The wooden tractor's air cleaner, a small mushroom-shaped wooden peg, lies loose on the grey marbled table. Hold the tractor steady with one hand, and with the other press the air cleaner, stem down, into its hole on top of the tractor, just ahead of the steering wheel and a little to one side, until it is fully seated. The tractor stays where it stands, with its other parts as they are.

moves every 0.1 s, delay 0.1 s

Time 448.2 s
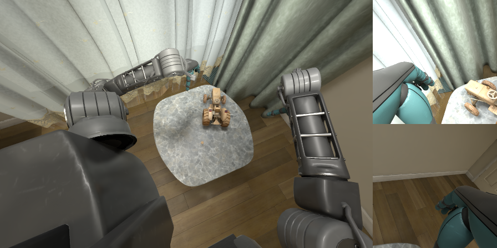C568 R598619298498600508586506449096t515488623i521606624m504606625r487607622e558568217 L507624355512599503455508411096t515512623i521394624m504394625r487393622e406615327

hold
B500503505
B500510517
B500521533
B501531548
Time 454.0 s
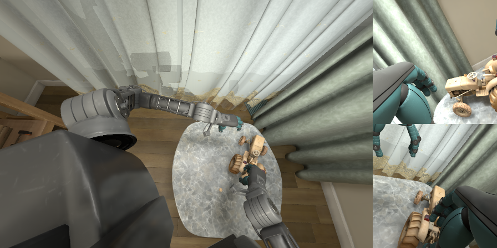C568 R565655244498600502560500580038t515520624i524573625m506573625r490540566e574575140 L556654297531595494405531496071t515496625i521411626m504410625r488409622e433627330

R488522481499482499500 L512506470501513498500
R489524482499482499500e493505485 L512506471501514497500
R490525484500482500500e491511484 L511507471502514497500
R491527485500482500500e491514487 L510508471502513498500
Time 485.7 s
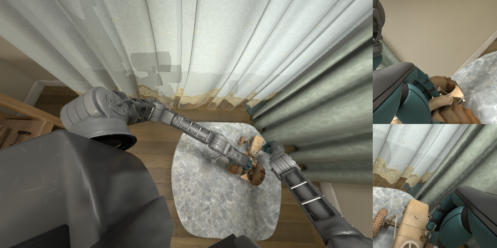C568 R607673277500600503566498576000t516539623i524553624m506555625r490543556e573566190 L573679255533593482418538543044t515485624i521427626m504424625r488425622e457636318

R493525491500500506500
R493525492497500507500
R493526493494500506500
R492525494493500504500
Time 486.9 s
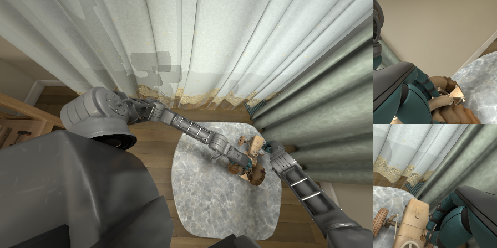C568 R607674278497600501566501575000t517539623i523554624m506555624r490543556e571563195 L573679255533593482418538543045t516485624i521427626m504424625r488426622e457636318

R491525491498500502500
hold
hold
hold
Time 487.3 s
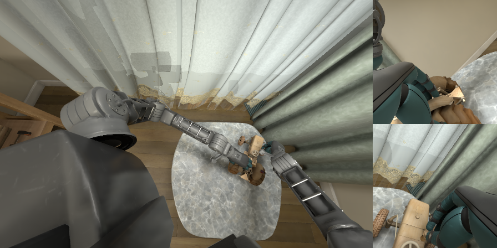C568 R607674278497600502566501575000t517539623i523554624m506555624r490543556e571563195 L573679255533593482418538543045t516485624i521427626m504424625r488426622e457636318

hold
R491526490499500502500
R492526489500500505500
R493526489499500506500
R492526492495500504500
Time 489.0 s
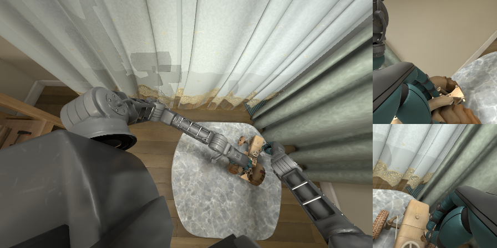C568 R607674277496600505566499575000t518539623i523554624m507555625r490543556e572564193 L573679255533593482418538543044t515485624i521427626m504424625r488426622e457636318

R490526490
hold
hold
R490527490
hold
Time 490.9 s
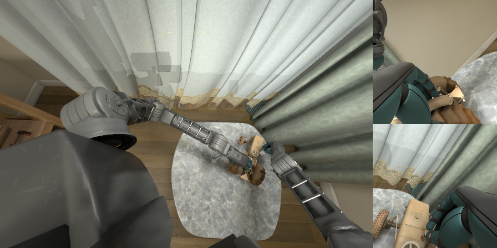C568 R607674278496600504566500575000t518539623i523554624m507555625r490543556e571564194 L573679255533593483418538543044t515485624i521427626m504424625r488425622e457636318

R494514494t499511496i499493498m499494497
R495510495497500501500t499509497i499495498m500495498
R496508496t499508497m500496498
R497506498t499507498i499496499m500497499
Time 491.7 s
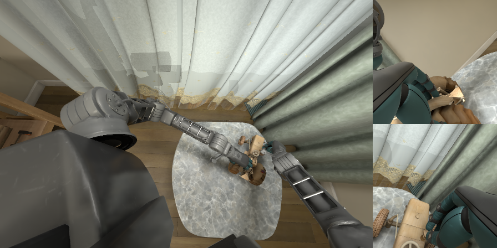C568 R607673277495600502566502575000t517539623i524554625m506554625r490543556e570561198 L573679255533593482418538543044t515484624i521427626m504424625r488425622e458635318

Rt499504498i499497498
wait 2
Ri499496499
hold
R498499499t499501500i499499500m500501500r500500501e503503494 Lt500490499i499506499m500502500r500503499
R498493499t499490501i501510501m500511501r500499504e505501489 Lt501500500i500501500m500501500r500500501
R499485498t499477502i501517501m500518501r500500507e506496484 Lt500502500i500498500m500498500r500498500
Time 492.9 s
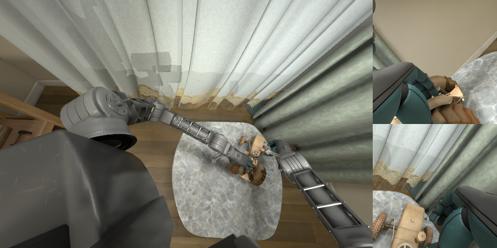C568 R607664276496600502566501575046t515516624i524576626m506578625r490541565e574559187 L572678255533593483418538542056t515490624i521420626m504418625r488419622e457635318

R505481472506497492500e508513443 L488471504t500505500i500494499m500495500r500493500
R506486470506497493500e503510447 L484469505i500501500
R505490471506498494500e500510454 L480470504500501500500e486492513
R505493475505498495500e498514459 L479476502e485490511
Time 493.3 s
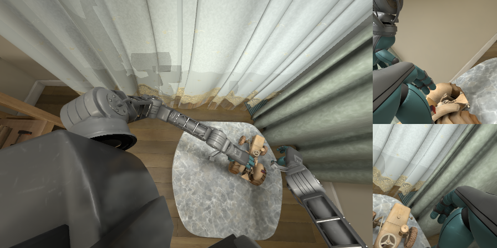C568 R610654265507599510562488577052t515513624i524580626m506580625r490540566e578562164 L567667257534593483418538542079t515500624i521406625m504406625r488406622e453633323

R505495480504498495500e496514466 L482481502
R503498484502498496500e496509475 L485488501
R502497489502499498500 L489491500
R502498494501500499500 L494495500
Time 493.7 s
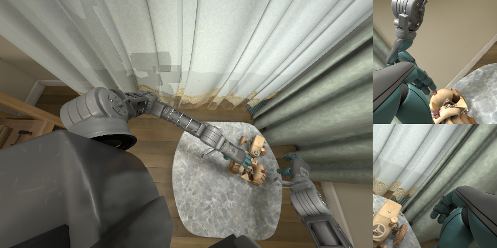C568 R612652256514598516559479578052t515513624i524580626m506580625r490540566e577567150 L559659258533593482418538543079t515500624i521406625m504406625r488406622e447631326

L498498500
hold
hold
hold
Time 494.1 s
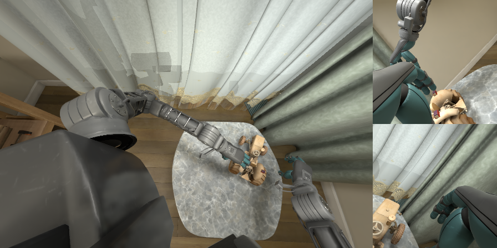C568 R613651255514597517558477578052t515513624i524580626m506580625r490540566e576567148 L558658258533593482418538543079t515500624i521406625m504406625r488406622e446630327

hold
hold
hold
hold
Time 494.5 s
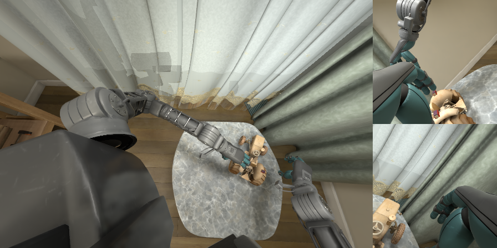C568 R613651255514597517558477578052t515513624i524580626m506580625r490540566e576567148 L558658258533593482418538543079t515500624i521406625m504406625r488406622e446630327

hold
hold
hold
hold
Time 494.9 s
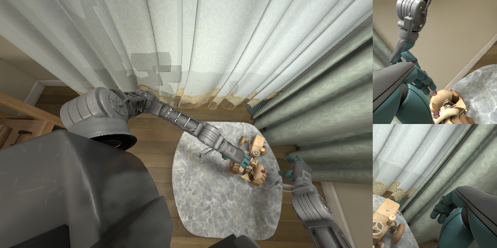C568 R613651255514597517558477578052t515513624i524580626m506580625r490540566e576567148 L558658258533593482418538543079t515500624i521406625m504406625r488406622e446630327

done
